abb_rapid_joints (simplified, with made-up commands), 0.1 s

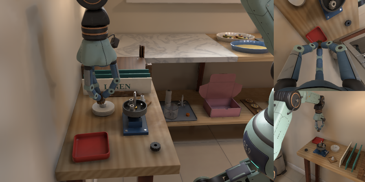R joints -5 25 70 -1 74 -116, 553 46 171, 0 0 -100, -52 86 0, 8, tips 0 -12 146, 12 7 145, -9 6 146. Torso joints 155. Base. Camera 501 572 456, -8 -88 -47, -100 8 1
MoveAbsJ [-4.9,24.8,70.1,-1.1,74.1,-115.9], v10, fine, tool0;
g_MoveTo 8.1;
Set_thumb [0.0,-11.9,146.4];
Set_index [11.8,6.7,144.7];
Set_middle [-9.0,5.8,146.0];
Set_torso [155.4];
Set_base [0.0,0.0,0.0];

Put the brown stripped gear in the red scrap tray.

MoveAbsJ [-6.4,30.4,64.6,-1.2,73.6,-114.5], v300, fine, tool0;
g_MoveTo 0.0;
Set_thumb [0.0,-1.2,140.5];
Set_index [4.0,1.8,140.6];
Set_middle [2.0,-4.2,138.1];
Set_base [-0.2,0.0,0.0];
